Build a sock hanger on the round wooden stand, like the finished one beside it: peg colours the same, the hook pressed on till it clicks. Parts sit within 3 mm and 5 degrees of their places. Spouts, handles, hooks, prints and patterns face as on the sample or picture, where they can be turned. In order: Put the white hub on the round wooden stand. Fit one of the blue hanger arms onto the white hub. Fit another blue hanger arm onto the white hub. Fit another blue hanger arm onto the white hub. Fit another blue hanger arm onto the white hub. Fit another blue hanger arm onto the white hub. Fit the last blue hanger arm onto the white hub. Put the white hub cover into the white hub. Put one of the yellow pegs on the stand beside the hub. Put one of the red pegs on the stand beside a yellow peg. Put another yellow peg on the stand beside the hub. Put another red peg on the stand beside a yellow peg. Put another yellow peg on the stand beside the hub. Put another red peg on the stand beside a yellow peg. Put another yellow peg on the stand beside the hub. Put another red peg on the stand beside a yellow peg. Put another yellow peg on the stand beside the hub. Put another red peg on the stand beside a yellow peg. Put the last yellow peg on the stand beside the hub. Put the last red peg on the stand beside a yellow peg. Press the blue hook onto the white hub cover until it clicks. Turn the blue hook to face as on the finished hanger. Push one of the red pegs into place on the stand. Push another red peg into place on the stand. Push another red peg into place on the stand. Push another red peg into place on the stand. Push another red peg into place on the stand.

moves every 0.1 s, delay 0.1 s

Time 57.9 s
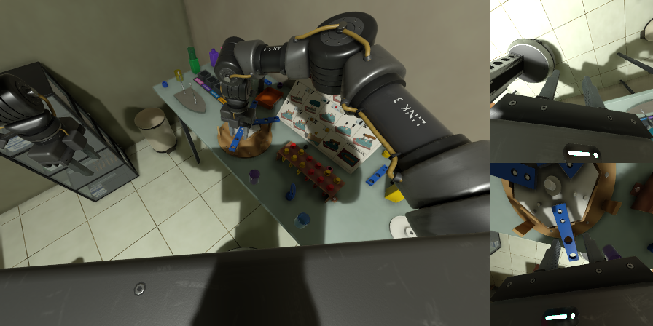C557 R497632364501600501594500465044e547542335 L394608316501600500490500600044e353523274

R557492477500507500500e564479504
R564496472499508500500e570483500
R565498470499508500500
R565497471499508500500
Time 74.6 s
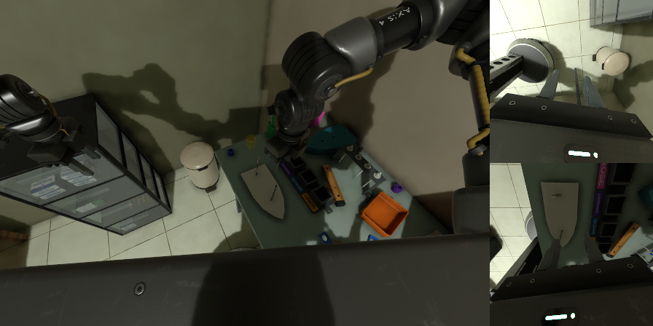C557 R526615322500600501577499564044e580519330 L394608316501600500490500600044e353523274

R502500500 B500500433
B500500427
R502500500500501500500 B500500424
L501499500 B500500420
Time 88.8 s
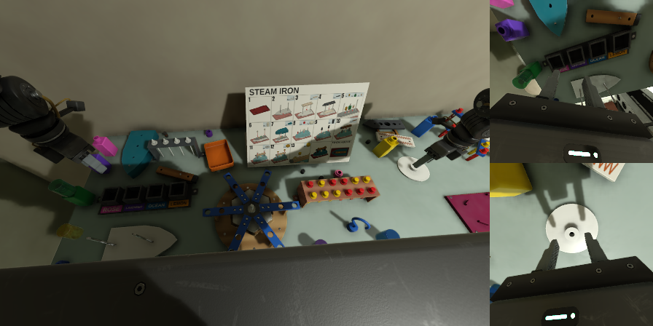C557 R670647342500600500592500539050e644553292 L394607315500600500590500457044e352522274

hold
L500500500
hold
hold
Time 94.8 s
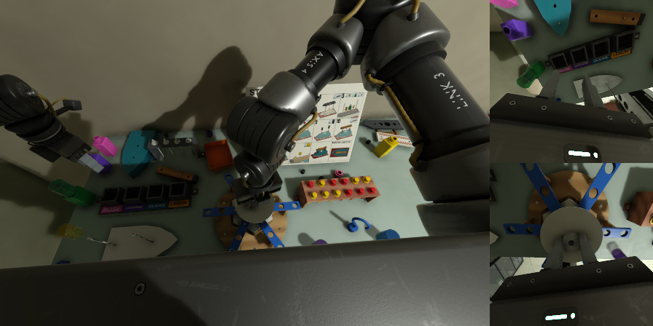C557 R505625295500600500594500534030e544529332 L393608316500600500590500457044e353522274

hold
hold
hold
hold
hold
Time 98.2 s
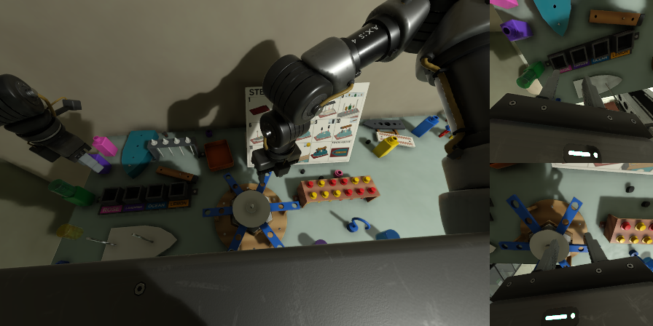C557 R521618316500600500594500534050e574523332 L393607316500600500590500457044e352522274

R517490521
R508495511
hold
hold
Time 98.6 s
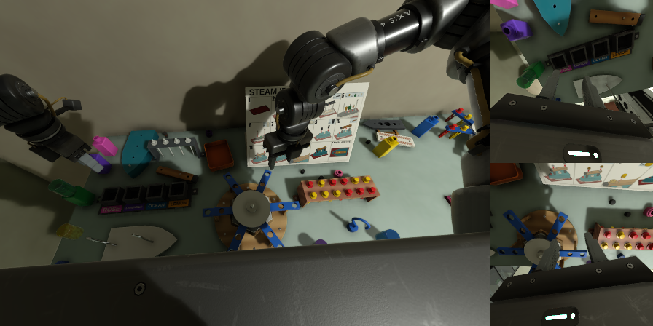C557 R526615322500600500594500534050e581521331 L393607316500600500590500457044e353522274

R500500500
hold
B497500500
B487500502
B472500505
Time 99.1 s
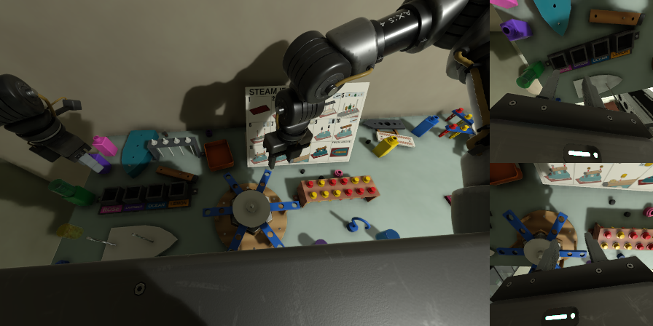C557 R526615321500600500594500534050e581521329 L393608315500600500590500457044e353522273

B458500509
B448499511
B441499513
B437499512
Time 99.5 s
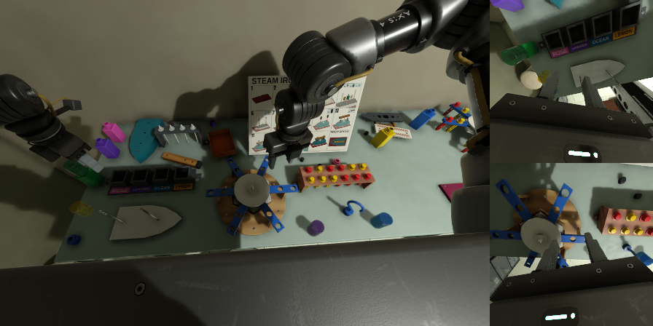C557 R526615322500600500594500534050e581521331 L393607316500600500590500457044e353522274

B439499511
B445499510
B454500508
B466500506
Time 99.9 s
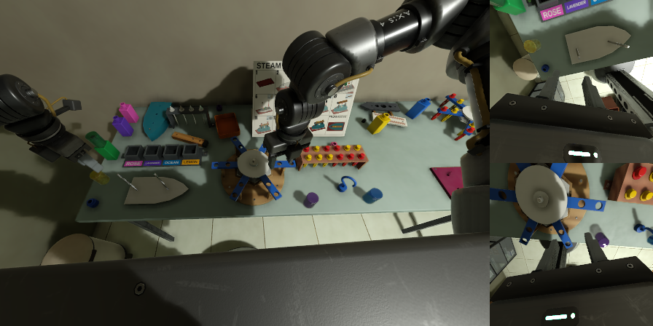C557 R526615322500600501594500534050e581521334 L393607316500600501590501457044e353522277

B480500504
hold
hold
hold
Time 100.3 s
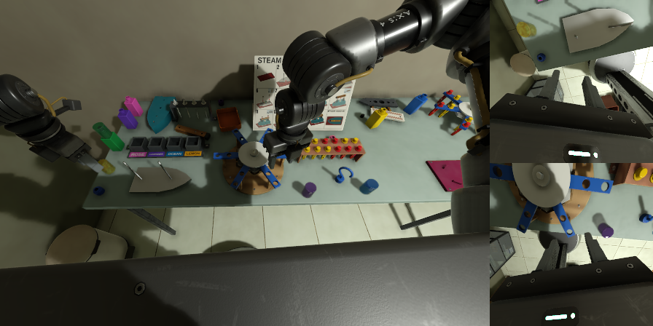C557 R526615322500600500594500534050e581521331 L393607316500600501590500457044e353522274

hold
hold
R506502503500500500480
R513506511500501500500
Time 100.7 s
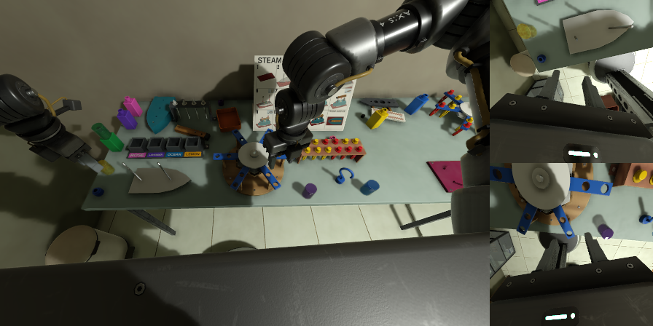C557 R526615323500600500594500534050e581522331 L393607316500600500590500457044e353522275

R523512522
R531515528500501500500
R539518533500502500500
R543520536
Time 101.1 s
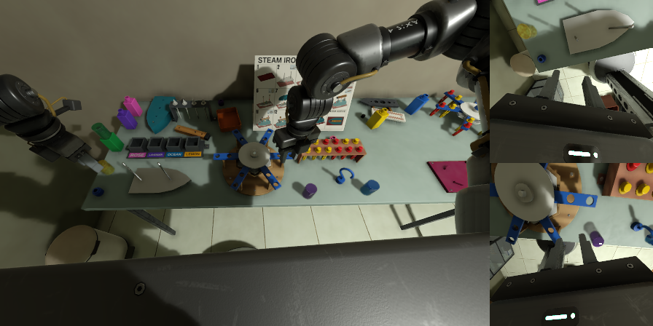C557 R539622334500600500595500532030e592527329 L393607316500600500590500457044e353522274

R545521538501503500500
R544522538e529515491
R540521535501502500500
R533519529500502500500
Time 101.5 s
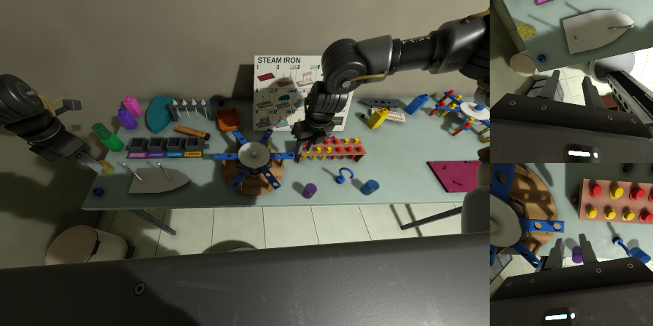C557 R553629346500600500595500530030e604533326 L393607316500600500590500457044e352522274

R522516519
R513512512
R505508505
R502503502
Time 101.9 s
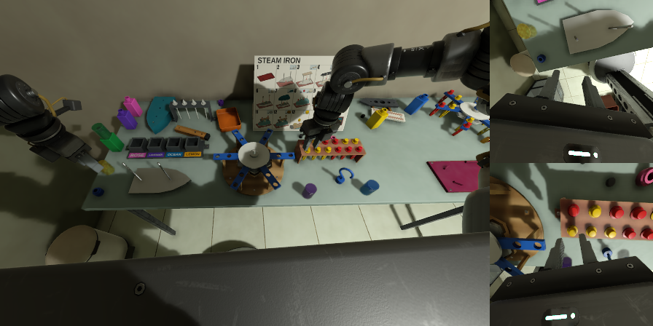C557 R560634352500600500596500528030e607537325 L393608316500600500590500457044e353522274

hold
hold
hold
R500506503
R500513505501501500500
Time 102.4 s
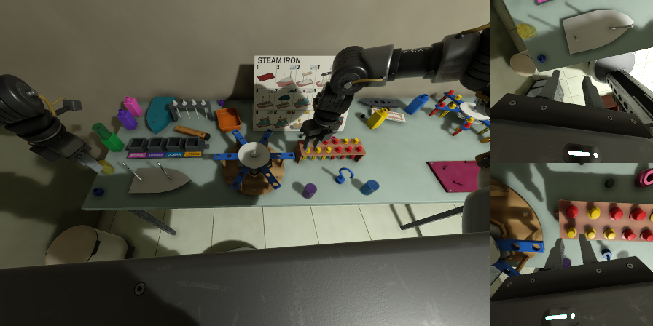C557 R560635352500600500596500528030e607537325 L393607316500600500590500457044e353522274

R500516504
R500514502
R500508500500500500500
hold
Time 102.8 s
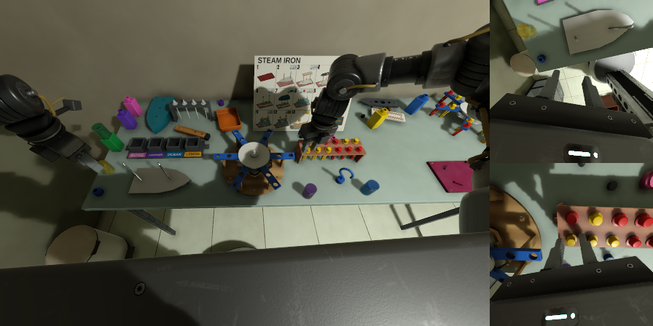C557 R560640353500600500596500527030e606541326 L393607316500600500590500457044e353522274

hold
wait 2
R500500500500500500479
hold
hold
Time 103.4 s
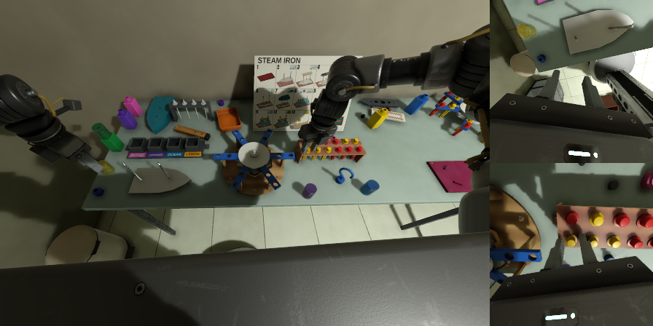C557 R560640353500600500596500527018e606541326 L393607316500600500590500457044e353522274

hold
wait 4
R500490500
R500479500
R500465500
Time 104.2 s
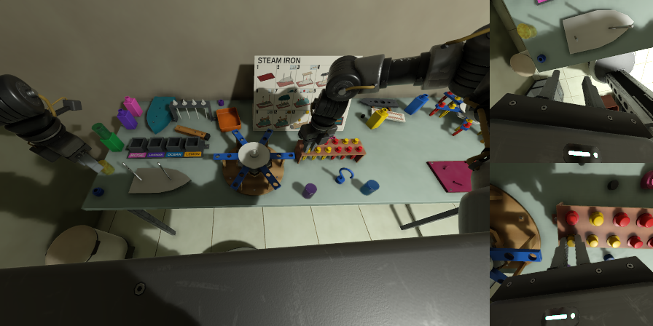C557 R560638353500600501596500527014e607539325 L393608316500600500590500457044e353522274

R499458500e501470494
R493458499
R483463498
R466471496
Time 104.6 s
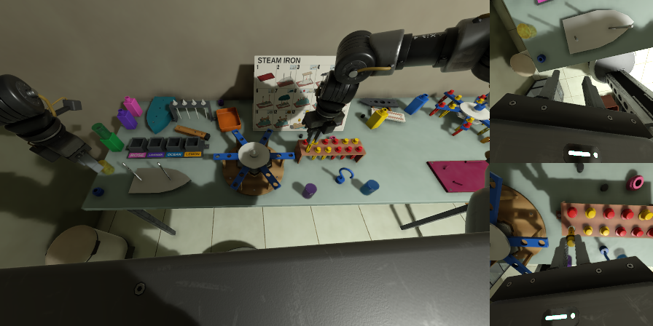C557 R559623353500600501596500527014e606529324 L393607316500600500590500457044e353522274

R451477494
R439483492
R433485491e444488515
R431487491e438480510
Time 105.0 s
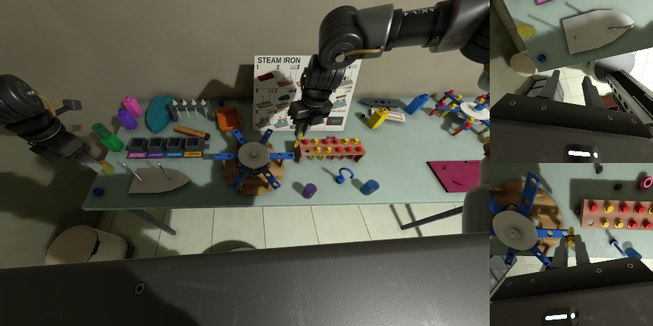C557 R540615351500600500596500527014e589524329 L393607316500600500590500457044e353522274

R432488491e437480506
R436490491
R439492491
R441499492
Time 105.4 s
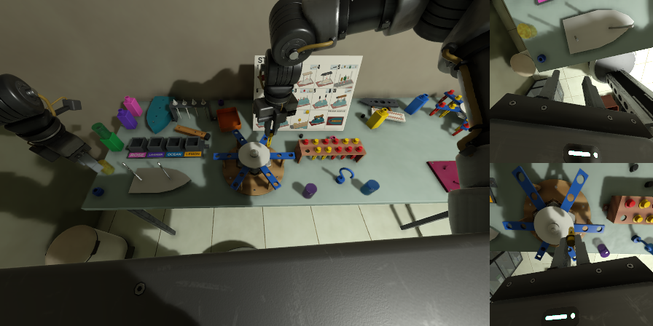C557 R512610347500600500596499527014e567518331 L393607316500600500590500457044e353522274

R443507493
R446514493
R451517494500499500500
R464517495
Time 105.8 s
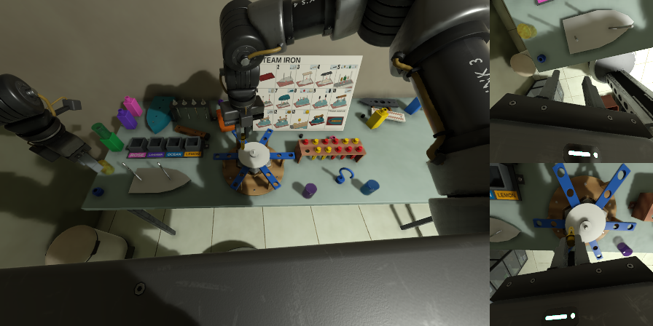C557 R493613345500600500596500528014e546523331 L393607316500600500590500457044e353522274

R479515497
R492511499
hold
R501502500
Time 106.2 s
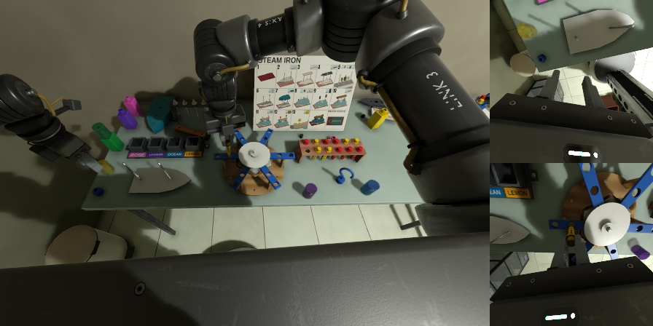C557 R485618344501600500596499528014e540527331 L393607316500600500590500457044e353522274

hold
hold
hold
hold
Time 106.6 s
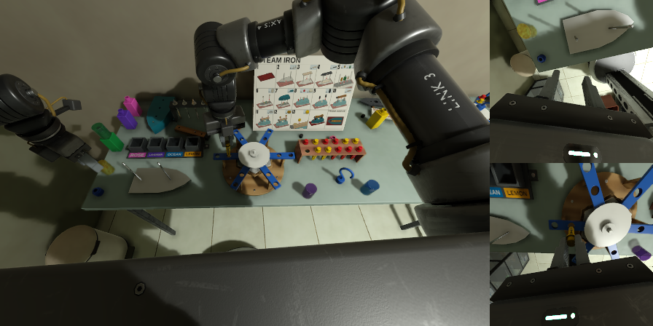C557 R485619344500600500596500528014e541527331 L393607316500600500590500457044e353522274

hold
hold
R500503501500501501500
R500508503500502501500
R501517503
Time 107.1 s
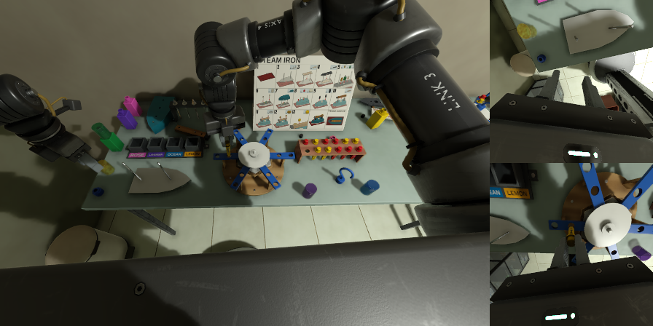C557 R485620344500600500596500527014e541528331 L393607316500600500590500457044e353522274

R501523502
R501527500
R500526500
R500521499e496512501
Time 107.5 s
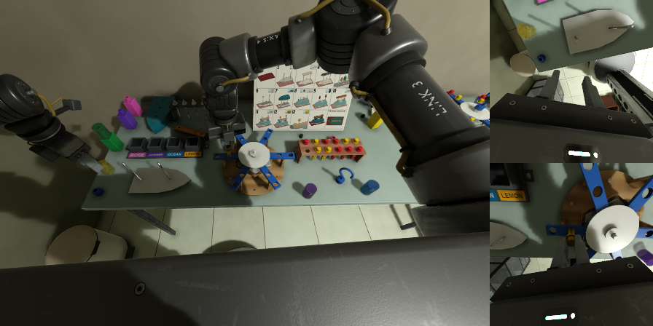C557 R485629345500600500596500527014e540535332 L393607316500600500590500457044e353522274

R500515500
R501511500
R500509500
hold
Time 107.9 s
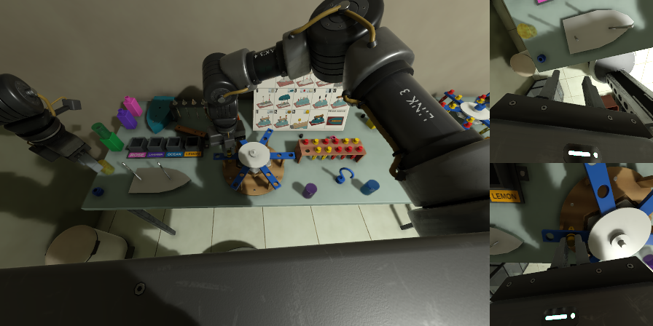C557 R485634345499600500596501527014e539537333 L393607316500600500590500457044e353522274

R500502500
hold
hold
R500500499500500500516
hold
